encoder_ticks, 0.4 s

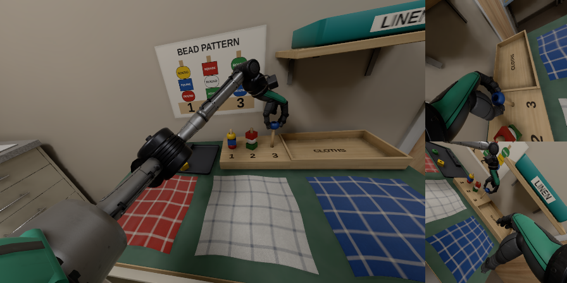R joints 99 55 -42 107 -90 92 -173, 515 -189 265, 9 0 -100, 74 67 7, 96, tips 15 -12 123, 21 106 124, 4 106 125, -13 107 122, -28 104 102. L joints 97 20 -47 54 69 -81 -17, 720 127 140, 0 0 -100, -74 67 0, 30, tips 15 -24 124, 24 -68 126, 6 -69 125, -10 -43 56, -22 -41 51. Torso joints 141. Base. Head 32 17. Camera 201 49 381, 71 50 -50, 51 -85 -14
3176,2677,1575,3270,1029,3098,83,96,15,-12,123,21,106,124,4,106,125,-13,107,122,-28,104,102,3153,2281,1515,2665,2835,1124,1850,30,15,-24,124,24,-68,126,6,-69,125,-10,-43,56,-22,-41,51,141,0,0,2048,2407,2243

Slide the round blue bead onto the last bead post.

3177,2676,1575,3270,1029,3099,83,96,15,-12,123,21,106,124,4,106,125,-13,107,122,-28,104,102,3134,2300,1489,2689,2851,1152,1857,15,16,-34,123,23,-62,125,6,-65,124,-10,-43,55,-21,-41,51,141,0,0,2048,2407,2243
